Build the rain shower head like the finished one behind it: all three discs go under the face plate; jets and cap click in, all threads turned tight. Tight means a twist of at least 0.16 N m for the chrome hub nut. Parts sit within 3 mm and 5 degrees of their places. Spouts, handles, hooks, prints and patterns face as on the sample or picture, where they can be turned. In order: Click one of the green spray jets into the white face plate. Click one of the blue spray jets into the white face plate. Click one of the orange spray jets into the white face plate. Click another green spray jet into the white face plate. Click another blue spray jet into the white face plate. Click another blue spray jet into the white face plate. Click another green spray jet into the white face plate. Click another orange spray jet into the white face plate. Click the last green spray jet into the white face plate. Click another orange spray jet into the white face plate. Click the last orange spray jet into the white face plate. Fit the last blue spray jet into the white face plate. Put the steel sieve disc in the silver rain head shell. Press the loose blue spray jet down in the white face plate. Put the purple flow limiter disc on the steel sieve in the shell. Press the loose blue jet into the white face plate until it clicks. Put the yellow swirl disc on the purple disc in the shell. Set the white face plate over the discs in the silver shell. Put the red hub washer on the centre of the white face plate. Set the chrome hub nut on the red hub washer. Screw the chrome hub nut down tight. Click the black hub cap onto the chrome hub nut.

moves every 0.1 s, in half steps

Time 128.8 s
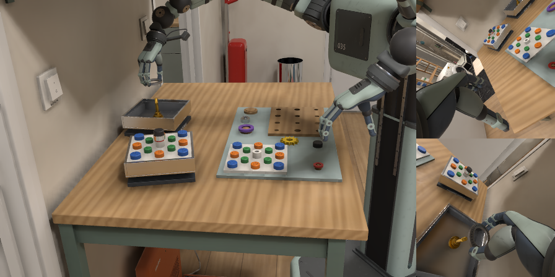C524 R448601596500600500447500415049t513509605i520571606m505570606r492536547e521531646 L564596463500600500600500497081t513510603i518411604m503411605r489410602e589503503

hold
hold
hold
R504488499
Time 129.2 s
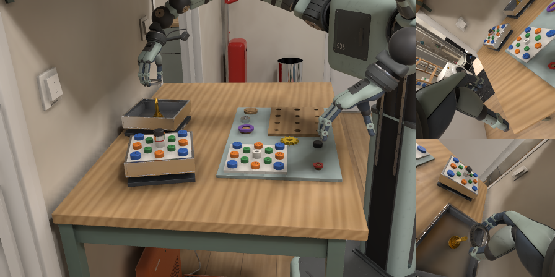C524 R448601596500600500448500415049t513509605i520571606m505570606r492536547e521531647 L564596463500600500600500497081t513510603i518411604m503411605r489410602e589503503

R504486499
R506512497
R506544497500498500500
R506552497
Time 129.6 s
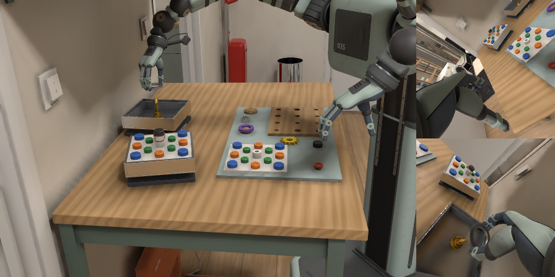C524 R449606595500600500448500414049t513509605i520571606m505570606r492536547e521532646 L564596463500600500600500497081t513510603i518411604m503411605r489410602e589503503

R503542497
R504530499
R503516500
R503508500
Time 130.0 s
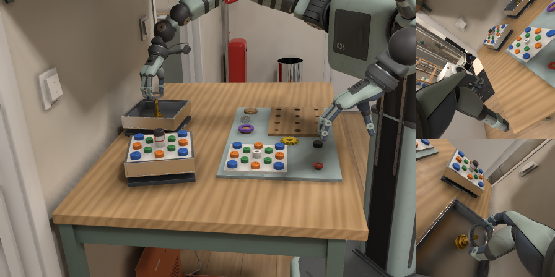C524 R449612595500600500448500414049t513509605i520571606m505570606r492536547e519535646 L564596463500600500600500497081t513510603i518411604m503411605r489410602e589503503

R503502500
hold
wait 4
R504498499
hold
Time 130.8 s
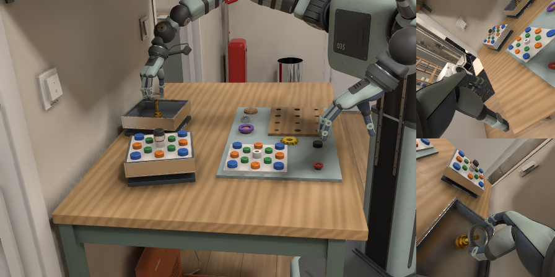C524 R449612595500600500448500414049t513509605i520571606m505570606r492536547e519535646 L564596463500600500600500497081t513510603i518411604m503411605r489410602e589503503

hold
hold
R503510500
R503524497
R503538497
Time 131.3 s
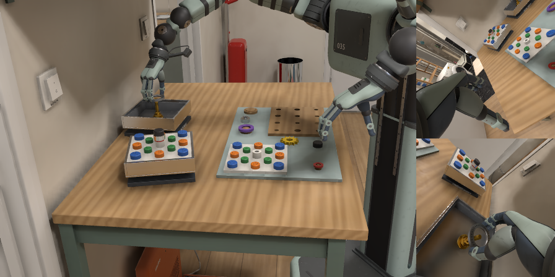C524 R449615594500600500448500414049t513509605i520571606m505570606r492536547e518537646 L564596463500600500600500497081t513510603i518411604m503411605r489410602e589503503

R503546500
R501548501
R503542500
R503530500
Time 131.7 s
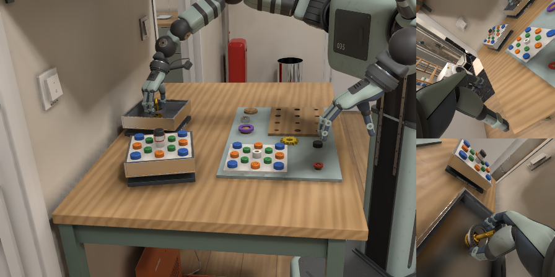C524 R449625594500600500448500414049t513509605i520571606m505570606r492536547e516542644 L564596463500600500600500497081t513510603i518411604m503411605r489410602e589503503

R503518500
R503512500
R503508500t500510500i500495500m500493499
Rt500503500i500498500m500498500
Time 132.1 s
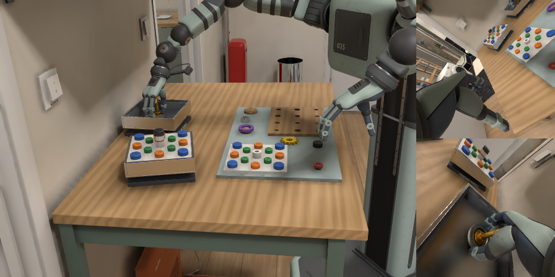C524 R449628594500600500448500414049t513509605i520571606m505570606r492536547e516545644 L564596463500600500600500497081t513510603i518411604m503411605r489410602e589503503

Rt500500499i500501500m500501500
Rt500500499
Rt501500500i500501500m500501500
Rt500499501i500501500m500501500
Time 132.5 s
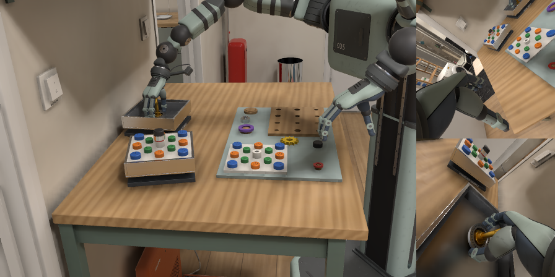C524 R449629594500600500448500414052t513507604i520572606m505572606r492536547e516545644 L564596463500600500600500497081t513510603i518411604m503411605r489410602e589503503

Rt500497501i500503500m500503500
Rt500495500i500505500m500505500r500499502
Rt500496500r500499504
Rt500498500i500502500r500498505
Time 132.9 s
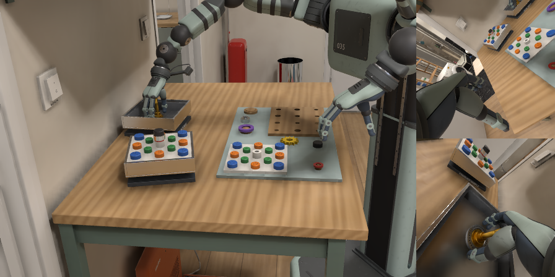C524 R449629594500600500448500414061t513502605i520576606m505576606r492535549e516545644 L564596463500600500600500497081t513510603i518411604m503411605r489410602e589503503

Rr500499505
Rr500500504
Rr500500503
hold
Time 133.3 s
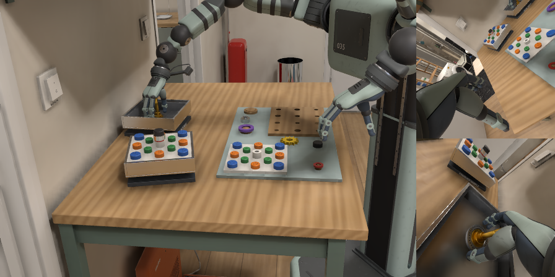C524 R449629594500600500448500414062t513502605i520577606m505577606r492534555e516545644 L564596463500600500600500497081t513510603i518411604m503411605r489410602e589503503

hold
R503478500
R503456500
R506444497
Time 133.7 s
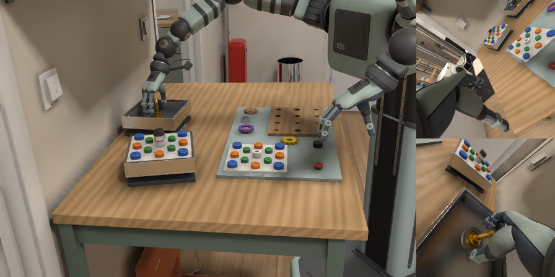C524 R449624594500600500448500414062t513502605i520577606m505577606r492534555e517542644 L564596463500600500600500497081t513510603i518411604m503411605r489410602e589503503

R510448490m500499500
R525462463t500504500i500497500m500495500
R541476436t500507500i500493500m500492500e503480486
R551484418t500510500i500490500m500490500
